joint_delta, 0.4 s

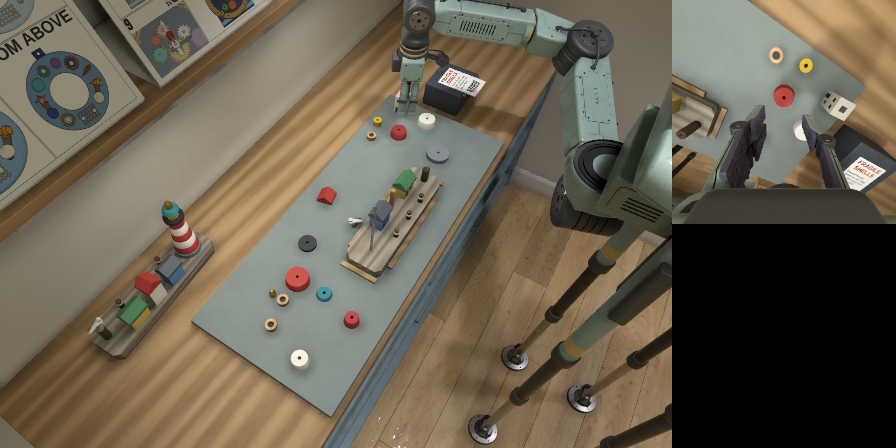R joints 71 104 -81 97 105 -97 -2, 702 -181 135, -1 1 -100, 50 -86 -1, 47. Torso joints 620. Base. Camera 320 730 977, 32 -48 -82, -84 -54 -1

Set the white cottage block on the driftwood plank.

R468496450337473511595500 B500500500
